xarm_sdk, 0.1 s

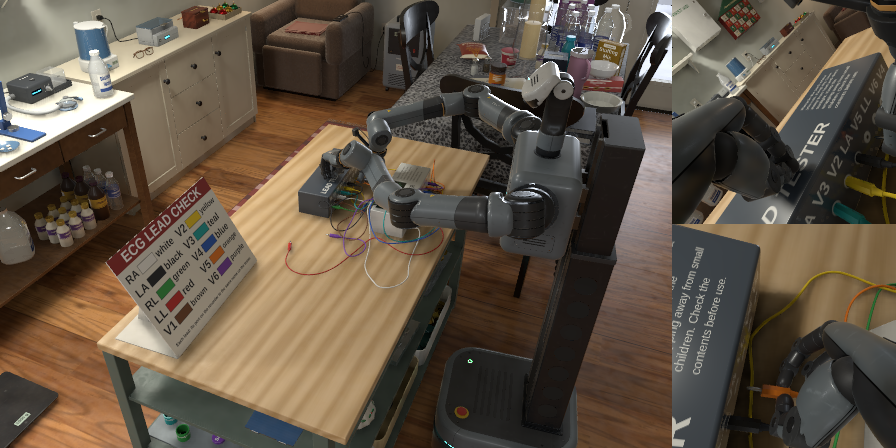R 615 -294 27, 39 39 -83, -31 -79 -52, 0, tips 17 34 108, 25 55 109, 6 45 63, -14 43 56. L 694 -207 99, 22 -19 -96, -72 63 -29, 0, tips 14 -48 121, 24 -51 125, 6 -53 125, -13 -51 121. Base. Camera 159 1487 1129, 24 -78 -57, -96 -30 0
right.set_servo_cartesian([615.2, -294.2, 27.1, -147.9, -11.0, -28.5])
right.set_gripper_position(0)
right.move_thumb(17.3, 33.8, 107.6)
right.move_index(24.6, 54.6, 108.9)
right.move_middle(5.6, 44.7, 63.5)
right.move_ring(-13.6, 43.3, 55.7)
left.set_servo_cartesian([693.7, -206.5, 99.1, -162.9, 0.2, -130.8])
left.set_gripper_position(0)
left.move_thumb(14.3, -47.6, 120.8)
left.move_index(23.8, -51.0, 124.6)
left.move_middle(5.6, -52.6, 124.5)
left.move_ring(-12.9, -51.2, 121.2)
base.move(0.0, 0.0, 0.0)

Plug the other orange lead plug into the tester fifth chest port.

right.set_servo_cartesian([621.9, -295.4, 23.9, -147.8, -10.8, -28.5])
right.move_thumb(19.7, 40.2, 105.2)
right.move_index(24.6, 47.4, 104.6)
right.move_middle(5.6, 44.7, 63.6)
right.move_ring(-13.6, 43.3, 55.6)
left.set_servo_cartesian([695.6, -206.7, 88.7, -163.5, -0.1, -130.8])
left.move_thumb(20.0, -68.2, 110.8)
left.move_index(22.7, -34.4, 116.9)
left.move_middle(5.6, -42.6, 120.0)
left.move_ring(-12.6, -51.0, 121.2)
